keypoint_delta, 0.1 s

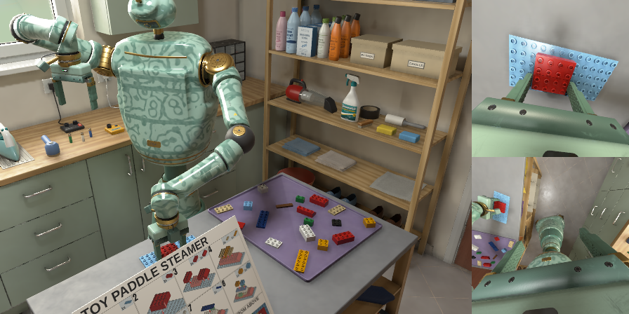R -488 393 1150, 0 100 0, -94 0 35, 110. L -207 814 944, 0 100 0, 82 0 57, 70. Base. Camera 838, 0 45 89, 100 1 0

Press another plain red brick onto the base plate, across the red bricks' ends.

R500499501500501501500501501 L500499501506500504493499495 B500500500
